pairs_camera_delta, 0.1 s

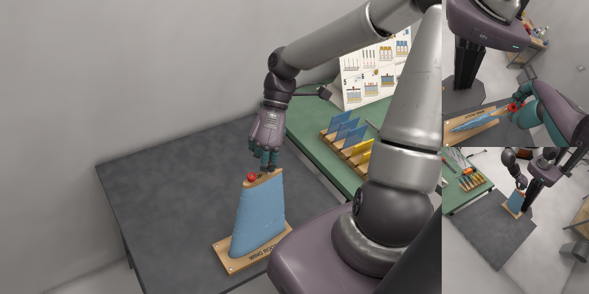R 117 37 895, -5 70 71, -28 67 -69, 13, tips 15 33 124, 24 62 125, 7 60 125, -10 43 56, -22 42 51. Base. Camera 1041, 4 -71 -71

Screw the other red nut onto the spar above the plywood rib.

position x=-4 y=-1 z=+1 rotation rx=+0.0 ry=+0.0 rz=+0.0 grip=-12 thumb thumb_x=+1 thumb_y=+13 thumb_z=-4 index index_x=-1 index_y=-7 index_z=-2 middle middle_x=+0 middle_y=-6 middle_z=-2 ring ring_x=+0 ring_y=+0 ring_z=+0 little little_x=+1 little_y=-1 little_z=+1 | base forward=+0 left=+0 turn_left=+0.0
